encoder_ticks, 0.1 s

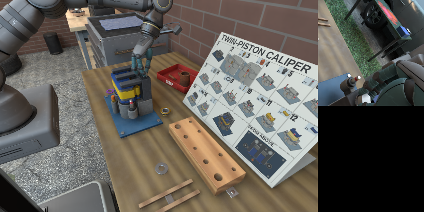R joints -22 52 -43 60 10 108 141, 486 -49 179, 0 0 -100, -92 -39 0, 9, tips 11 27 104, 22 46 106, 6 51 106. Torso joints 591. Base. Camera 306 -563 457, 32 72 -62, 90 -43 -3
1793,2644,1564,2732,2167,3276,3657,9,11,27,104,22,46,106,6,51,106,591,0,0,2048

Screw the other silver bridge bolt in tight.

1790,2642,1565,2738,2166,3271,3654,0,14,38,100,19,42,103,5,44,102,591,0,0,2048
